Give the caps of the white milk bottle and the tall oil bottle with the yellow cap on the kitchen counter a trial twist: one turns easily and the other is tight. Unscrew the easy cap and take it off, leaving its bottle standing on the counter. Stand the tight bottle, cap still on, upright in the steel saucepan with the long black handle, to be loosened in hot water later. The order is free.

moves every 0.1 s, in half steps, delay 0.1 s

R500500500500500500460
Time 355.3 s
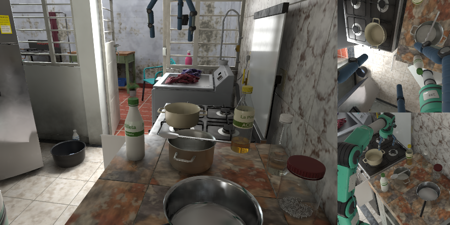C520 R504503450501596527569519430128e389400380

R493506494498498496460
R481516487498494492460
R467526478497490484500
R461534470495488476460
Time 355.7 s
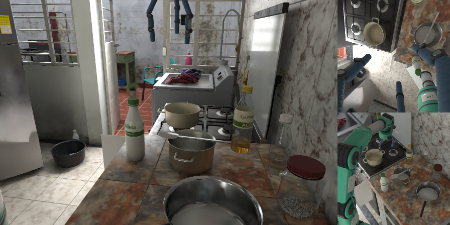C520 R500506447506596526572514432090e384399378

R456538468492488469482
R452540465490488465500
R449544462486486467500
R445548459484484470500
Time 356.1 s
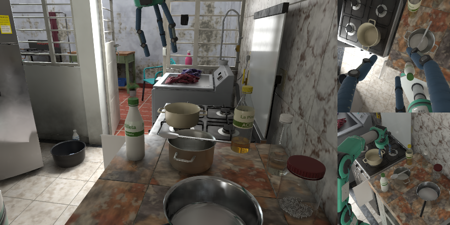C520 R491515440526594522579492439073e367396371

R443550459482484486500
R442546461481484507500
R450544464480484523500
R451544466480484532500
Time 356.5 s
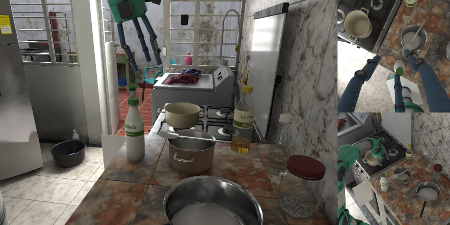C520 R480525432524596513586485451072e361396369

R453542471480484532500
R461546474483486530500
R473546484487488524500
R486542489491490518500
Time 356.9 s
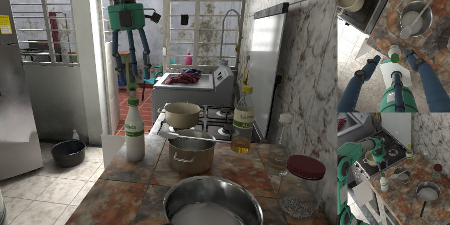C520 R472534426505600503592496461072e369398373

R494530496494492512500
hold
hold
R500498500
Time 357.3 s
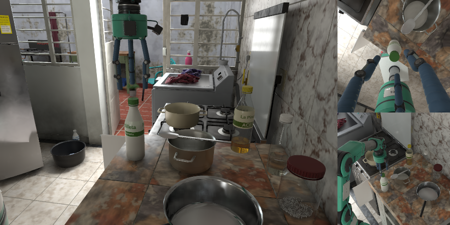C520 R471538426500600500594500465072e374398375

hold
hold
R499514498500500500488
R501530497500500500478
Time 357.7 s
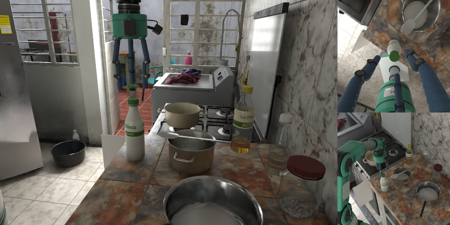C520 R471539426500600500594500465072e374399375

R501544497
R502546499500500500475
R499538498
R500524500
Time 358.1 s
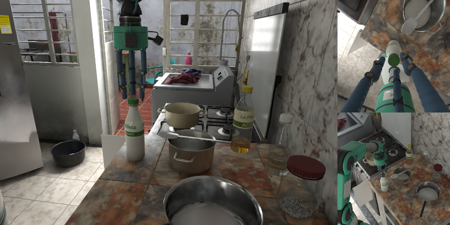C520 R472548425499600500594501465046e379400377

hold
R500502500
R500500500500500500460
R500498500500500500460
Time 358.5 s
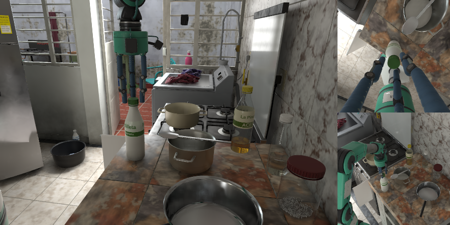C520 R471549425500600500594500465033e379401378

R500498500500500500466
R500498500
R500500500
R500508500
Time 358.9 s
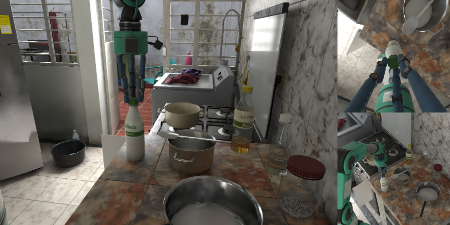C520 R471549425500600500594500465032e379401378

R497516499
R496526497
R495536498498500501500
R495540498499496503500
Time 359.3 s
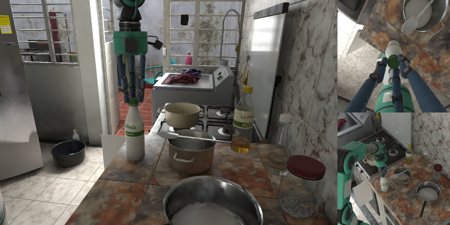C520 R471549425500600500594500465032e379401378

R495542498499488503500
R494544496499470503500
R494544496498452501500
R494544496499446503500
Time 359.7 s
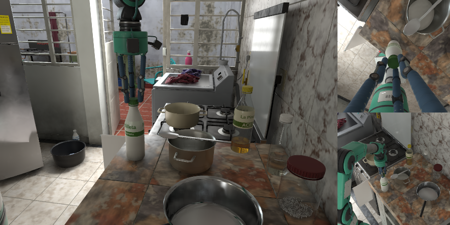C520 R471549425500600500598500481032e379401378

R494544496499448503500
R495544498499466503500
hold
hold
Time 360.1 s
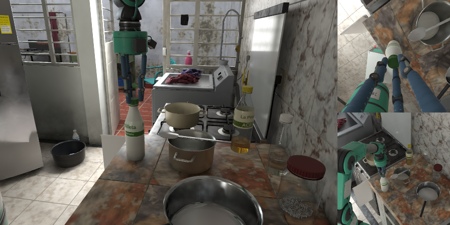C520 R471549425500600500600500505032e379401378

R494544496
R494544496499494503500
R495540498499474503500
R496536497501448502500
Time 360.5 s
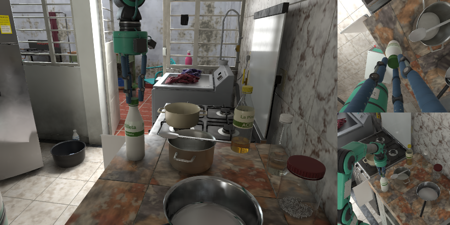C520 R471549425500600500599500512032e379401378

R496532497501420502500
R496526497501402502500
R497522499500394500500
R497518499500394500500
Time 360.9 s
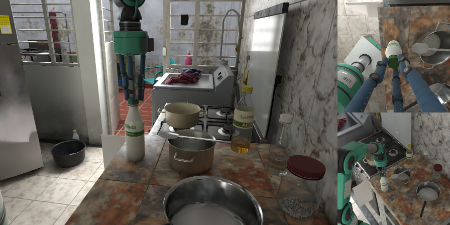C520 R471549425500600500573500568032e379401378

R497516499500392500500
R499516498501392502500
R499516498501392502500
R497516499500392500500
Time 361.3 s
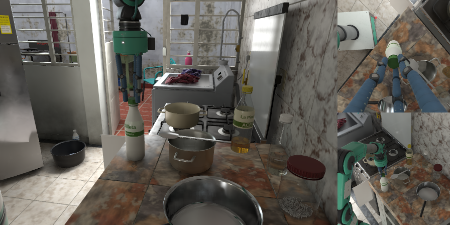C520 R471549425500600500506500600032e379401378

R497516499500392500500
R497516499500392500500
R499516498499392503500
R497516499501392502500
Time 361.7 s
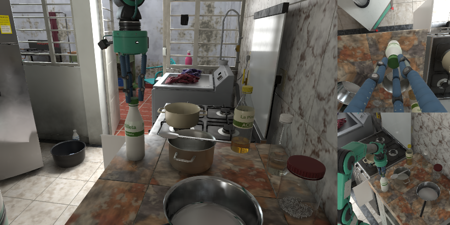C520 R471549425500600500436500577032e379401378

R497516499501392502500
R497516499500394500500
R497516499498394501500
R499516498499392503500
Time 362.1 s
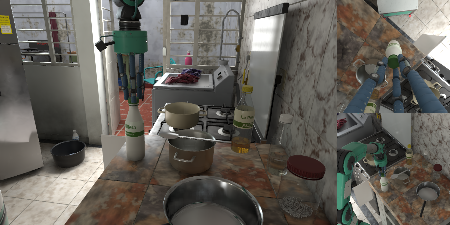C520 R471548425500600500401500512032e379401378

R499516498501392502500
R497516499501392502500
R497516499500392500500
R497516499498392501500
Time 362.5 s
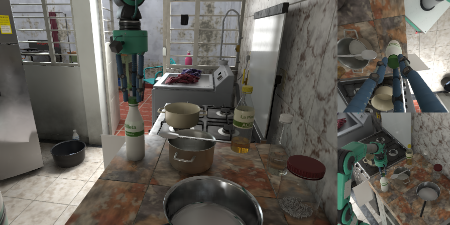C520 R471548425500600500420500440032e379401378

R499516498498392501500
R499516498498396501500
R499512498500412500500
R499506498500432500500
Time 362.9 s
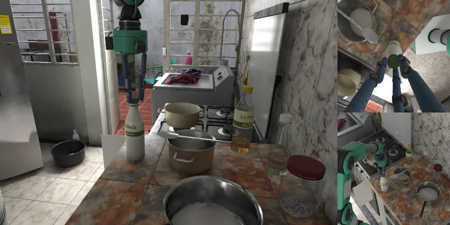C520 R471548425500600500478500402032e378401377

R500498500498460501500
R500486500
R501472502
R500462500
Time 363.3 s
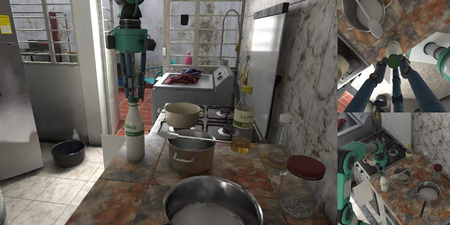C520 R471546425500600500495500400032e377400377

R500464500
R499472498
R499484498
R500494500
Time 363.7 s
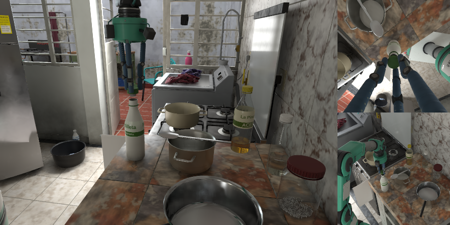C520 R471540425500600500495500400032e374399376

hold
hold
R501492479500504500500
R504482456500508500500
R504470429502514499500
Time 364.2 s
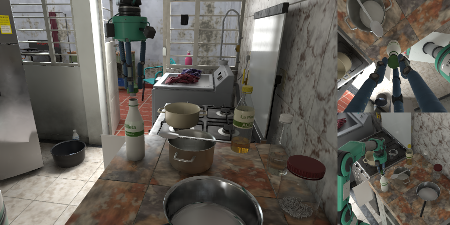C520 R472539423500600500493500400032e373398374

R506474415500518500500
R506508415498518501500
R507552421498516501500
R504590438497512499500
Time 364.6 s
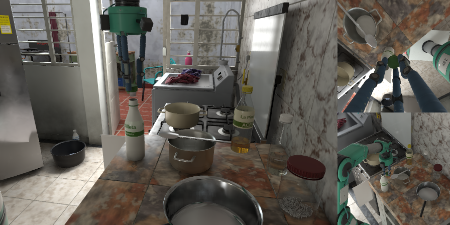C520 R473537407499600501482501402032e371398370

R502606453497510499500
R503614463497508499500
R502618468497508499500
R501616469499506498500
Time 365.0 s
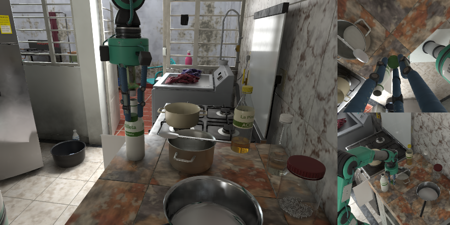C520 R474559397499600500475500403032e383403372

R500618471499506498500
R502616477499506498500
R502612481
R501596488498502496500
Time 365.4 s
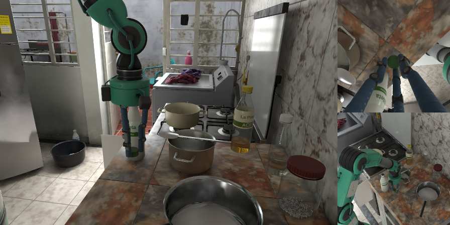C520 R475582392498600500470500405032e399410374

R500578496
R498552501
R498536501502500499522
R500516500
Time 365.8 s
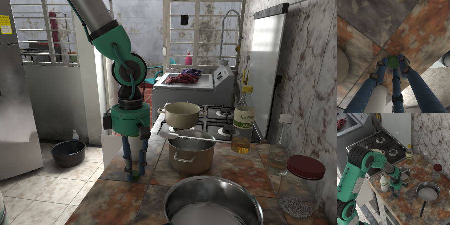C520 R475597391500600500470499405032e407416376

R498506501500500500500
hold
hold
hold
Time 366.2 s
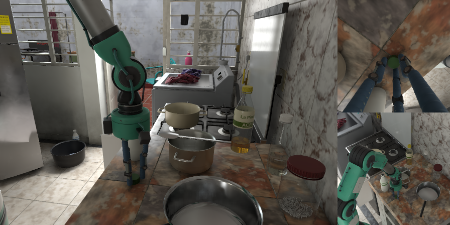C520 R475598391500600500470500405054e408416376

R500500500
hold
hold
R500480500500500500518
R503456501
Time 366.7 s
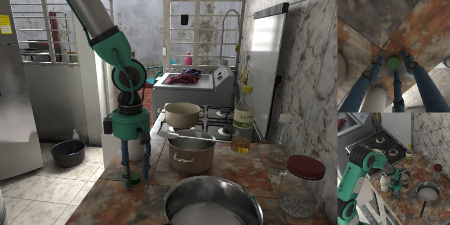C520 R475598391500600500470500405054e407416376

R511428504501500493500
R520414510503500488500
R530402517505500478500
R540396519506500471500
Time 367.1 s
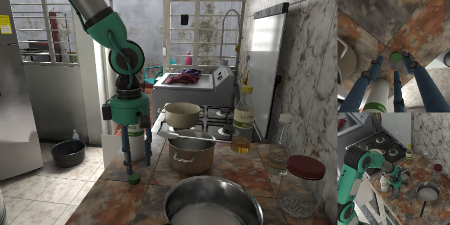C520 R477583392506600501470503405072e393408373

R543396520509502467500
R543400521509502467500
R546400522508500470500
R550398525507500472500
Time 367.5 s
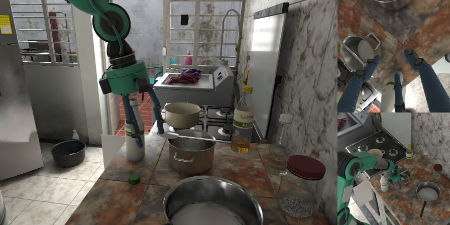C520 R486562397529596507471516406072e374402369

R558402528505500482500
R565410534503500492500
R574420540
R580432542504498498500
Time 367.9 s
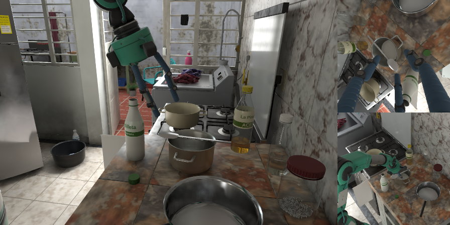C520 R498542403539592510473521406072e370400369

R588446547
R595462550503498496500
R600478552503500496500
R600490552
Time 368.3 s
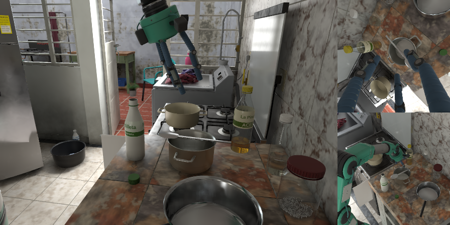C520 R516532413539591512474523406072e383401373

R603496553503500501500
R601502554499498507500
R595502550497498517500
R588502547494500525500
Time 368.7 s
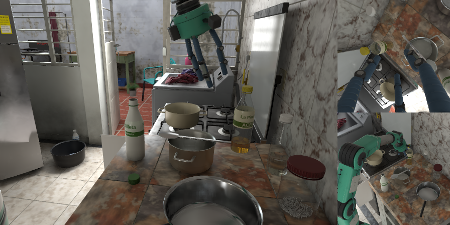C520 R536532425535593511474521406072e404408381

R582502543492502530500
R576502539490500531500
R571500537491500528500
R565502535494500525500
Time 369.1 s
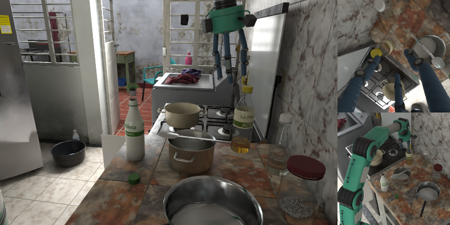C520 R553532434514599505470509405072e430423391

R557502533494500520500
R548502526495500513500
R534502519497502508500
R516498510
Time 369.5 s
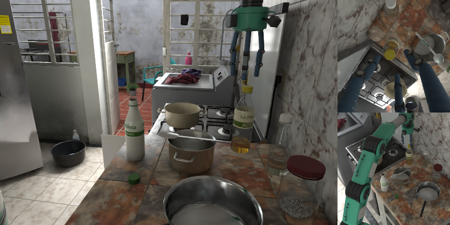C520 R564532440501600500469500405072e446437398

R505498502500500500500
hold
hold
R502512495500500500488
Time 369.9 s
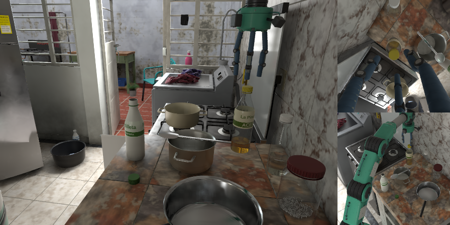C520 R565532441500600500469500405072e447438398

R503524492500500500478
R504536489500502500500
R503538492500502500474
R500530496
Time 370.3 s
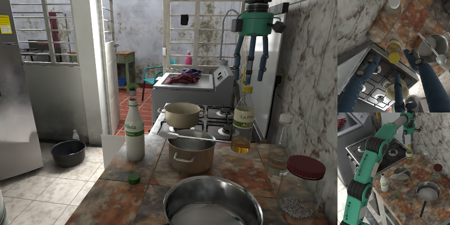C520 R566538439500600500468500405069e448439398

R501520497
R500508500
hold
R500500500500500500460
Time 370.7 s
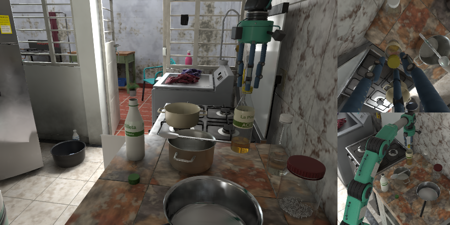C520 R566541439500600500468500405046e449440398

R497500499500500500460
R499498498500500500466
R500498500
R500500500
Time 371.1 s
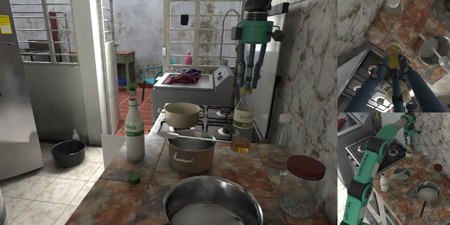C520 R566541439500600500468500405032e448440398

R498510501
R497524499
R497538499
R497550499499500503500
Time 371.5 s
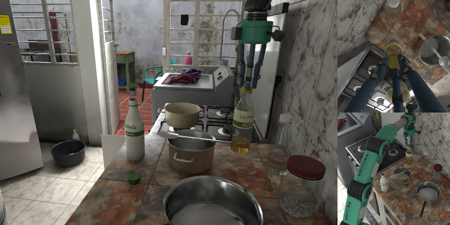C520 R566541439500600500468500405032e448440398

R497556499499496503500
R496560500499488503500
R495560498499470503500
R496560500500452504500
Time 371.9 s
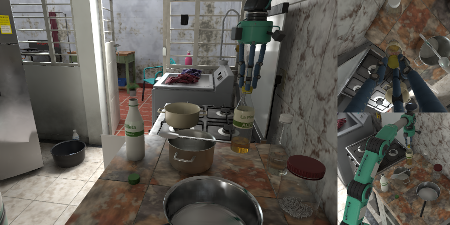C520 R566541439500600500472500404032e449440398

R496560497500444504500
R496560497499448503500
R496560500499466503500
R496560500
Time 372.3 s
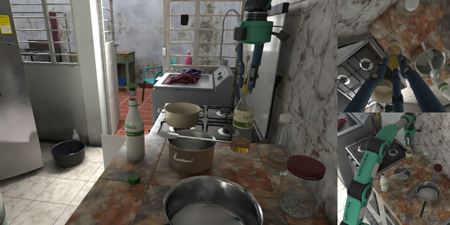C520 R566541439500600500505500400032e449440397

hold
hold
R497540499
R500518500499496503500
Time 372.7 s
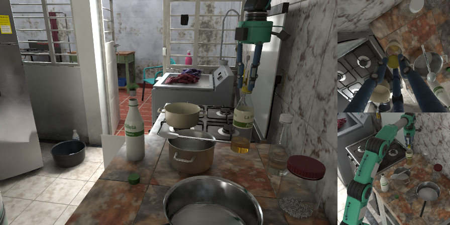C520 R566541439500600500508500400032e448440397

R500492500
R499460498500498500500
R496422491
R491394482
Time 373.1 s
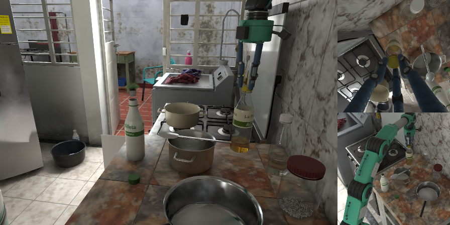C520 R566537438500600500509500400032e447438397

R485394467500504500500
R478402453498506501500
R465420430498508501500
R457442414500508500500
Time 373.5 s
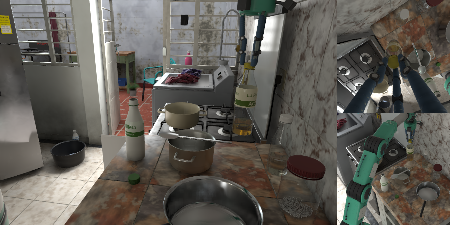C520 R563516431501600500506500400032e440428391

R452466403501510502500
R449474398499512503500
R449484398499514503500
R448488396498514501500
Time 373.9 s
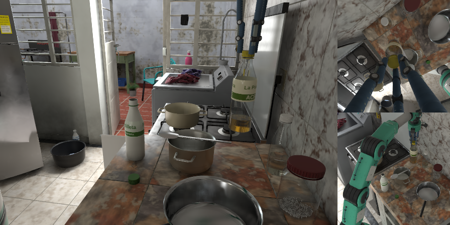C520 R553509411500600501499501400032e428417380

R448492394498512501500
R451496397498512501500
R449500398498514501500
R448500396498516501500
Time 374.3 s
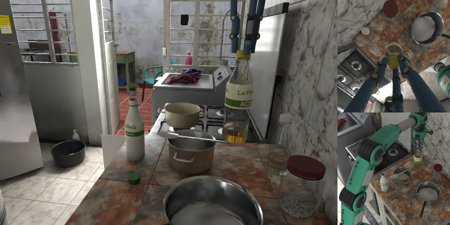C520 R543508389501600501489501401032e417410371

R448500396498516501500
R448502396499516503500
R448508396499516503500
R449510398496516502500
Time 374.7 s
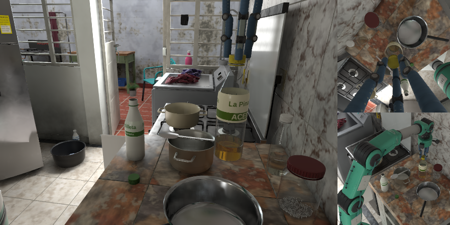C520 R533509368500600501478501402032e407406364

R453514405496514502500
R461518417498514501500
R469520435498512501500
R478516457498508501500
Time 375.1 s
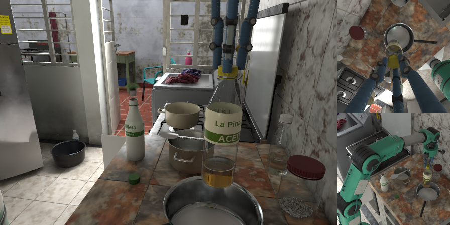C520 R525513349500600501468501405032e401404359

R490508478
R497502493
hold
hold
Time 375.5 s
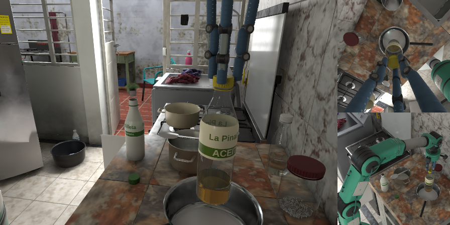C520 R522514345500600500466500406032e401404358

hold
R501520497
R503546496
R504576494500502500500
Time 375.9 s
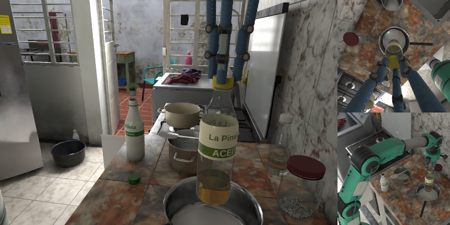C520 R523517344500600500466500406032e402405358

R504588494
R501586497
R501574497
R500552500
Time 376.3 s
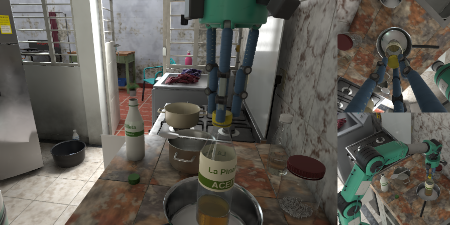C520 R523534344499600500465500406032e408408357

R500532500500500500522
R498516501
hold
hold
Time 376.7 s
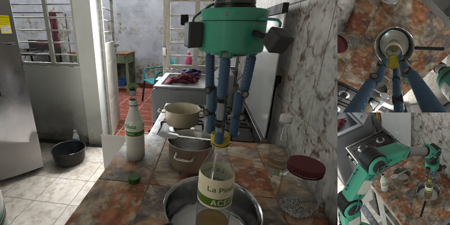C520 R523540343500600500465500406034e410409357

hold
hold
hold
hold
